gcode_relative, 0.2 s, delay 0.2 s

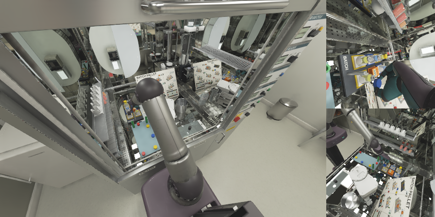R 713 46 116, 24 -36 -90, 83 56 -1, 13, tips 15 26 124, 15 64 125, 7 44 64, -9 41 57, -21 40 52. Base. Camera 16 120 784, 63 -29 -72, -42 -91 0

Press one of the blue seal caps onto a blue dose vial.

G91 G1 X46.1 Y2.1 Z1.6 A0.2 B-0.3 C1.7 S0.0
M100 (thumb) 1.0 3.2 -1.9
M100 (index) 1.0 -4.3 -1.2
M100 (ring) 0.4 1.7 -0.7
M100 (little) -0.5 1.4 -1.3
